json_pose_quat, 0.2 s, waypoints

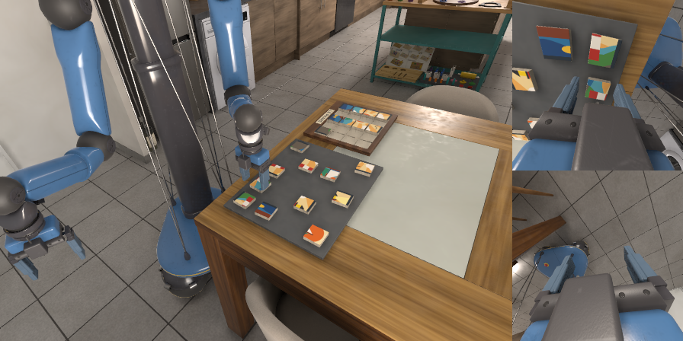R 445 -457 855, 0 0 -100, 0 -100 0, 94. L 418 96 818, 0 1 -100, -93 -36 0, 66. Base. Camera 1068 -208 1452, -69 33 -64, 49 87 -8
{"right": {"position": [0.445, -0.457, 0.855], "rotation": [0.000, 1.000, 0.000, 0.000], "gripper": 0.094}, "left": {"position": [0.418, 0.096, 0.818], "rotation": [0.003, -0.825, 0.565, 0.002], "gripper": 0.066}, "base": [0.000, 0.000, 0.000]}

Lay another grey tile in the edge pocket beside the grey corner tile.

{"left": {"position": [0.433, 0.057, 0.813], "rotation": [-0.001, -0.823, 0.568, 0.000]}}
